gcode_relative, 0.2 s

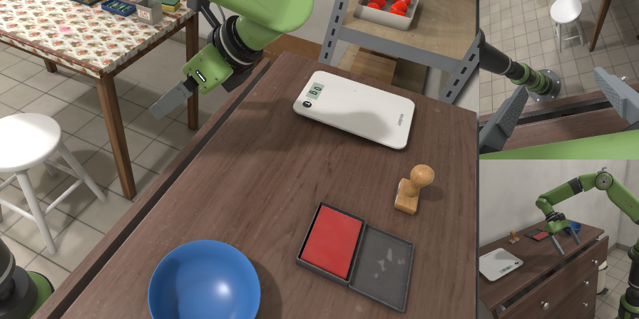R 238 316 1039, -64 0 -77, 0 100 0, 104. Camera 507 -80 1384, -25 65 -72, 89 44 9

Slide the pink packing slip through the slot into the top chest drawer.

M2
